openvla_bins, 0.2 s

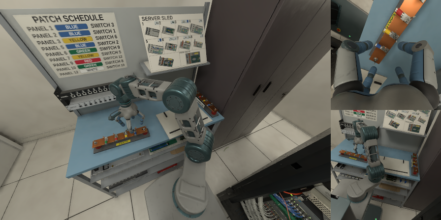R -205 82 684, 0 71 70, -14 -70 70, 93, tips 0 -58 158, 55 0 158, 0 54 158, -53 0 159. Base. Camera 672, 0 -71 -70

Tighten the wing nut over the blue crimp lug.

121 124 105 128 99 99 158 128 128 128 128 128 128 128 128 128 128 128 128 128 128 128
